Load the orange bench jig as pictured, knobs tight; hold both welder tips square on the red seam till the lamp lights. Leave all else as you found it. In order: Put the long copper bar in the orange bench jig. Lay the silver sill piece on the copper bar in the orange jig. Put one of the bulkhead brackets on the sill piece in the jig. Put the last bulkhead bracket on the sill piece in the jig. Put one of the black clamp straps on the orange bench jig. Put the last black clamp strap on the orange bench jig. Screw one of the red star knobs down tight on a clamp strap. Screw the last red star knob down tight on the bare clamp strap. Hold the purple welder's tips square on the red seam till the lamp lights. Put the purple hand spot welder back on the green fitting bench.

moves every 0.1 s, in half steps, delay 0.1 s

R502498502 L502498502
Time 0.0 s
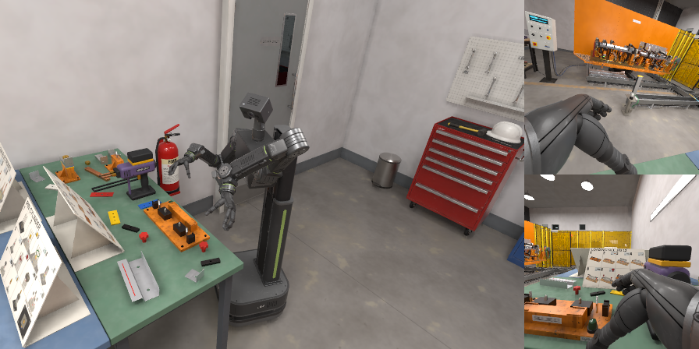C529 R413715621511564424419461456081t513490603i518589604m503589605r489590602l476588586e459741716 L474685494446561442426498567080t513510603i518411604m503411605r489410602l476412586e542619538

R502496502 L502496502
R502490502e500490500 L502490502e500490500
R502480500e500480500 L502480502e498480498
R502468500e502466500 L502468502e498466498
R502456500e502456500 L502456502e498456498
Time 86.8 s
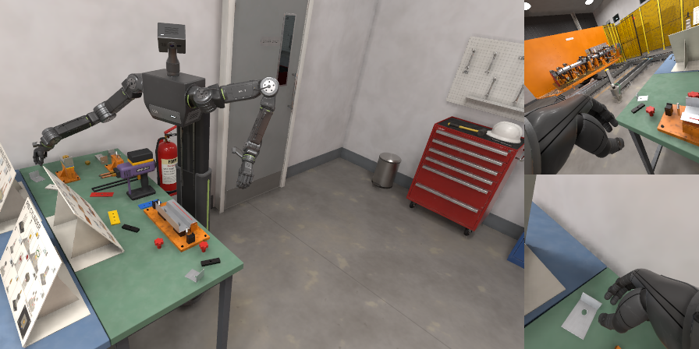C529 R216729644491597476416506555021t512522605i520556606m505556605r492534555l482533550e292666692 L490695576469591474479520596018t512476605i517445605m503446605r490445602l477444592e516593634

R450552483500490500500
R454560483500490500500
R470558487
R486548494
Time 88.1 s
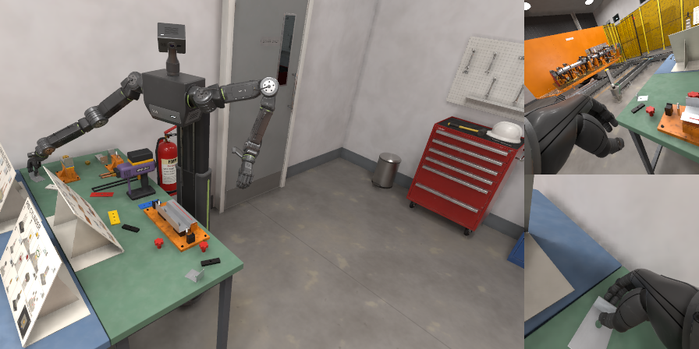C529 R208744640493597476413506549013t513526605i520552606m505552605r492534555l482533550e290665671 L490695576469591474479520596018t512476605i517445605m503446605r490445602l477444592e516593634

Rt500505500i500494500m500495500
Rt500505500i500494500m500495500
Rt500505500i500494500m500495500
Rt500505500i500495500m500495500
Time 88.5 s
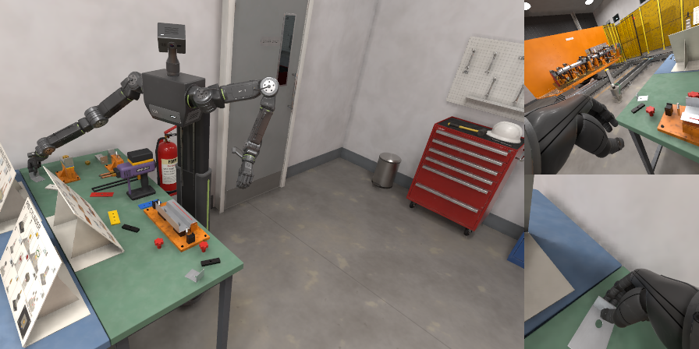C529 R208744640493597476413506549002t513532605i520546606m505547605r492534555l482533550e290665671 L490695576469591474479520596018t512476605i517445605m503446605r490445602l477444592e516593634

R500496500t500505500i500496499m500495500
R500480502t500505498i499496498m500498499l500500499
R500462502t501511495i498494497m499496497r500500498l500500498
R500444502t502516493i498492497m499494496l501500498
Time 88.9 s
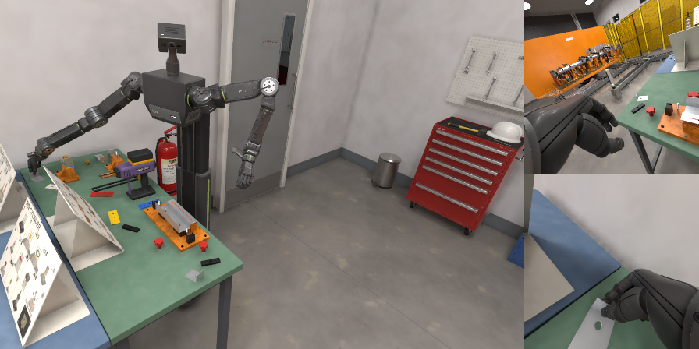C529 R207741640493597476413506550000t512533605i520543605m506545606r492534555l482533550e290665674 L490695576469591474479520596018t512476605i517445605m503446605r490445602l477444592e516593634

R502438502i498493497m499494496r500500498l501500498
R502442502r500500498l501500498
R502454500m500494496r500500498
R500472500m500494497r500500498l500500498
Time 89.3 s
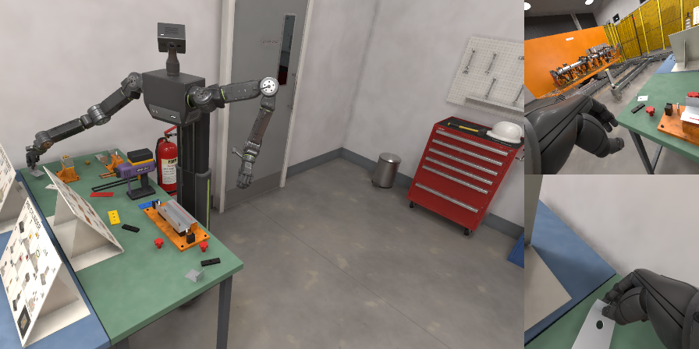C529 R208732640493597476413506550000t512533604i520543605m505544605r492534553l482533547e290665682 L490695576469591474479520596018t512476605i517445605m503446605r490445602l477444592e516593634

R500486500
Rr500500498l500500498
hold
hold
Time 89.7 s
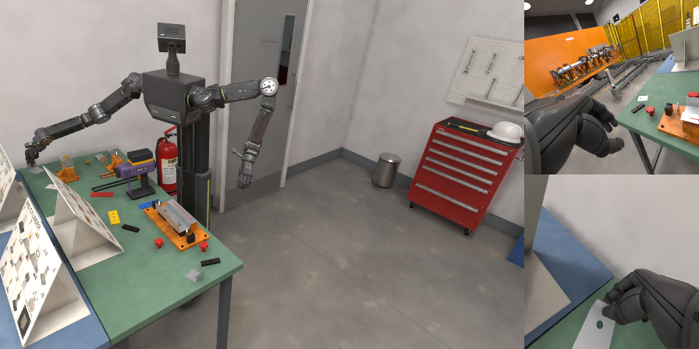C529 R208730640493597476413506549000t512534604i520543605m506545605r492534550l482533545e289664683 L490695576469591474479520596018t512476605i517445605m503446605r490445602l477444592e516593634

R502476504t503515494i498493498r500501498l500501498
R506448508e489484536
R508414514500502498500e485470558
R512392522500504498500
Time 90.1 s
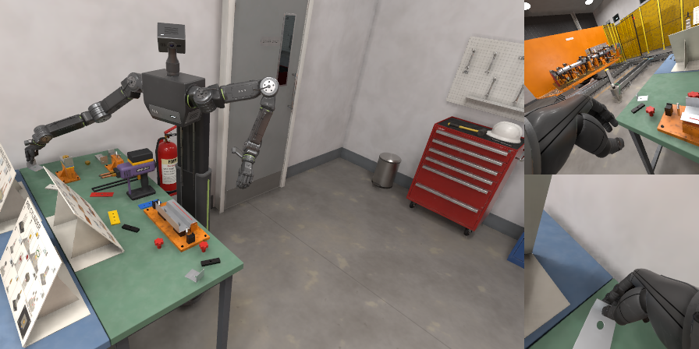C529 R208723641493597476414506550000t512534604i520543606m506545605r492535548l482534544e288662688 L490695576469591474479520596018t512476605i517445605m503446605r490445602l477444592e517593634

R513380528500508496500r500501499l500501499
R515374532498508496500e479438570
R517374536498510496500e470410573
R521376540498510496500e464378575
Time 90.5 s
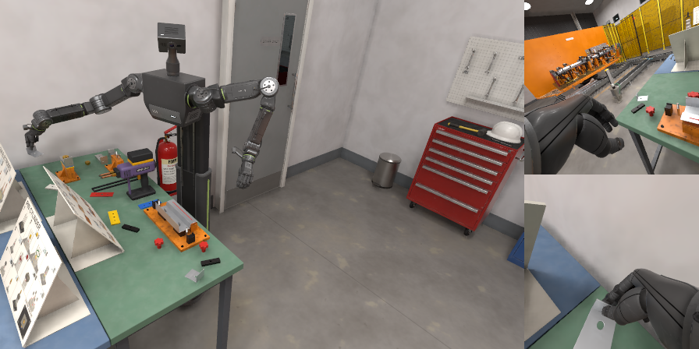C529 R210702646493597476416507554000t512534604i520543606m506545605r492535548l482535543e285652700 L490695576469591474479520596018t512476605i517445605m503446605r490445602l477444592e517593634

R521384540500510496500e467364567
R521396536500510494500e477374552
R517418526500508494500e485408530
R514440516e496450518
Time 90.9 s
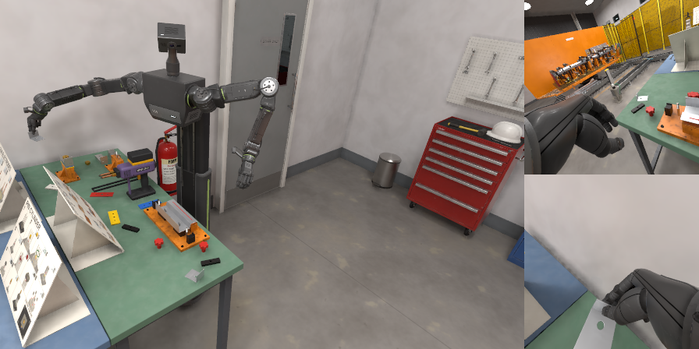C529 R214683653493597476420509559000t512534604i520543606m506545605r492536547l482535543e280632711 L490695576469591474479520596018t512476605i517445605m503446605r490445602l477444592e517593634

R508466508e498476508
hold
hold
hold
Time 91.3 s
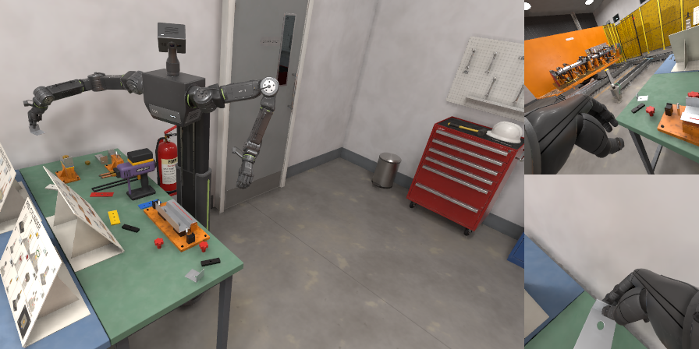C529 R214680654494597476420510560000t512534604i520543606m506545605r492536547l482535543e280629712 L490695576469591474479520596018t512476605i517445605m503446605r490445602l477444592e517593634

hold
hold
B500502500
B500506500
B501511500
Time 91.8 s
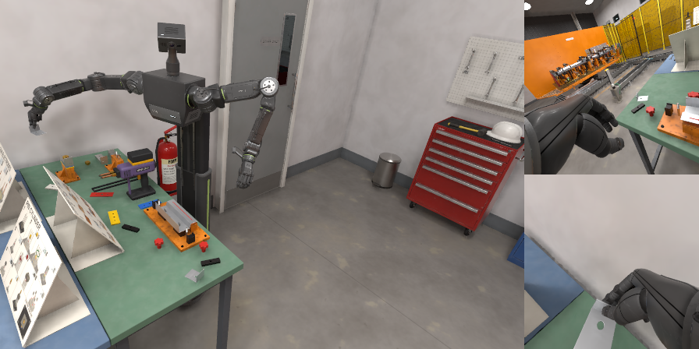C529 R215680653494597476420510560000t512534604i520543606m506545605r492536547l482535543e281629711 L490695576469591474479520596018t512476605i517445605m503446605r490445602l477444592e517593633

B501515499
B501520498
B501524498
B502529498
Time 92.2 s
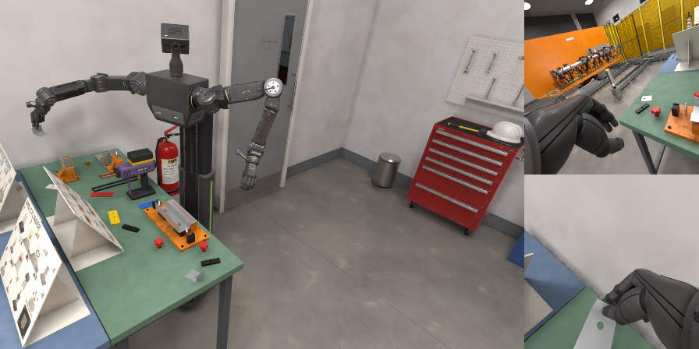C529 R223680649494597476421510560000t512534604i520543606m506545605r492536547l482535543e288629708 L498695570469591474480520596018t512476605i517445605m503446605r490445602l477444592e524593629

B502533498
B503537498
B503540497
B503544497
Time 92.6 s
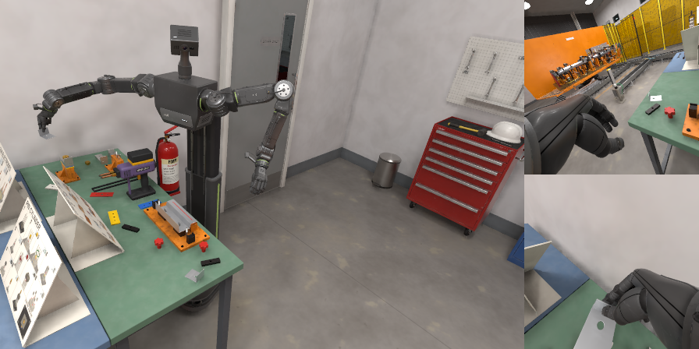C529 R236680643494597476421510561000t512534604i520543606m506545605r492536547l482535543e301629701 L511695562469591474480520596018t512476605i517445605m503446605r490445602l477444592e537593620

B503548497
B503552497
B503555496
B504558496
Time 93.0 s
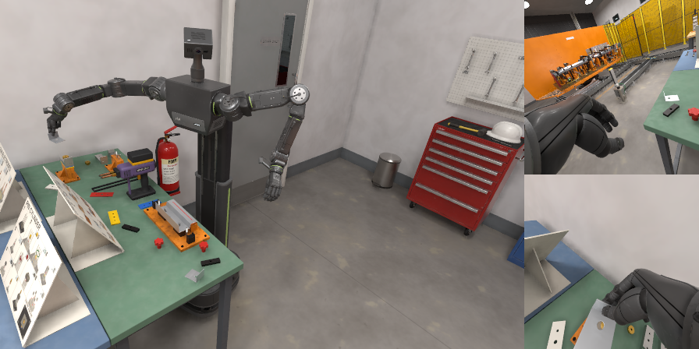C529 R253680635494597476422510561000t512534604i520543606m506545605r492536547l482535543e320629691 L527695551468591475481520596018t512476605i517445605m503446605r490445602l477444592e555593608

B504560496
B504563495
B504565495
B505567495
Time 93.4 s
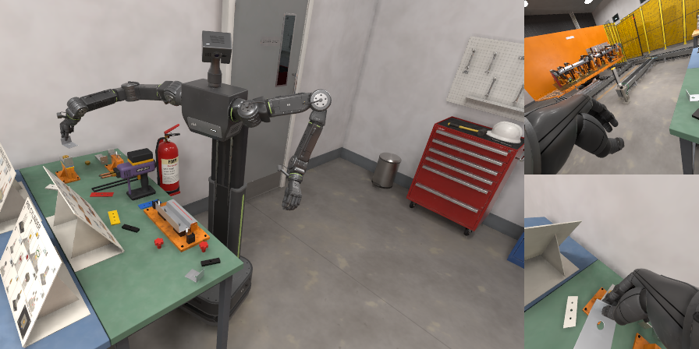C529 R278680622493597476423510563000t512534604i520543606m506545605r492536547l482535543e343629679 L551695535468591475483520596018t512476605i517445605m503446605r490445602l477444592e577593593

B505569496
B505571495
B504572495
B504573495
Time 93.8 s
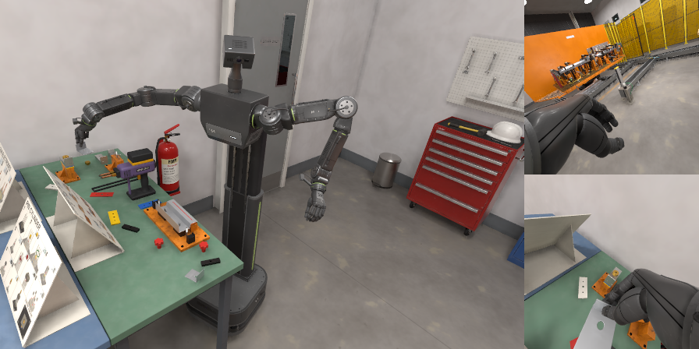C529 R300680610493597476423510563000t512534604i520543606m506545605r492536547l482535543e369629665 L572695519468591476484520597018t512476605i517445605m503446605r490445602l477444592e601593576

B505573495
B505574495
B505574495
B505574495
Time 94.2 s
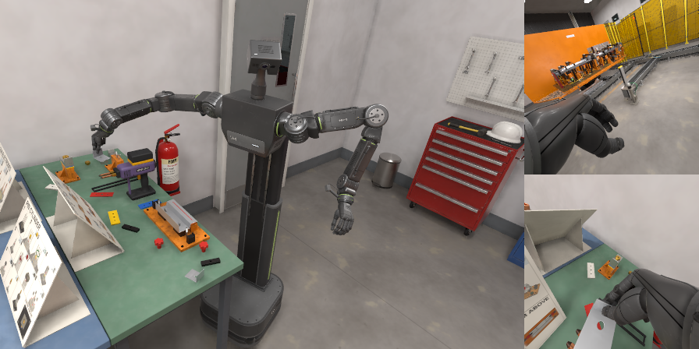C529 R326680596492597476424510565000t512534604i520543606m506545605r492536547l482535543e396629650 L596695501467591476485520597018t512476605i517445605m503446605r490445602l477444592e627593557

B505573495
B505573495
B505572495
B505571495
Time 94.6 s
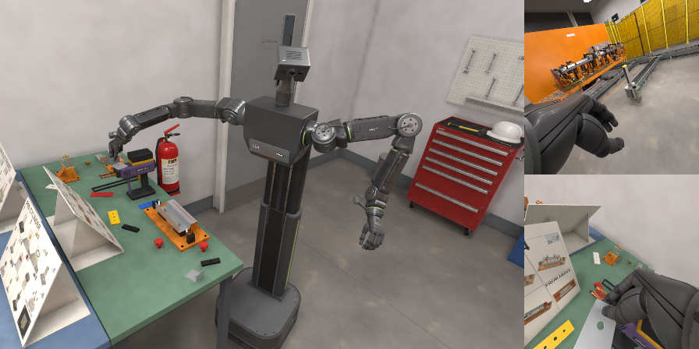C529 R355680580492597476425510566000t512534604i520543606m506545605r492536547l482535543e422629635 L623695481467591477487520597018t512476605i517445605m503446605r490445602l477444592e651593539

B504569495
B504567495
B504565495
B504562496
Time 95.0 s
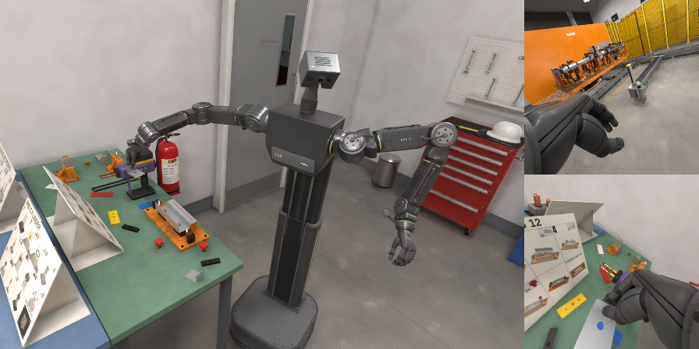C529 R378680567492597477426510567000t512534604i520543606m506545605r492536547l482535543e446629620 L645695464466591477488520597018t512476605i517445605m503446605r490445602l477444592e674593521

B504560496
B504557496
B504554496
B503551497
